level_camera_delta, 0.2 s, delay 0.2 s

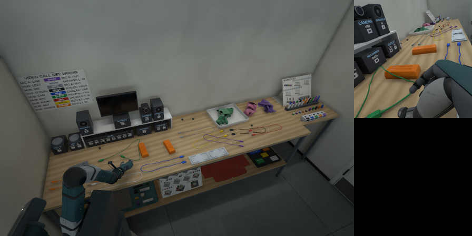R -343 1218 881, -31 58 76, 93 0 38, 20, tips 15 23 124, 15 71 125, 7 43 74. Base. Camera 1282, 2 66 75, 100 -3 0

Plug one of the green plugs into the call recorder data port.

R488505521483484485495t500503500i500497500m500500500 B500500500
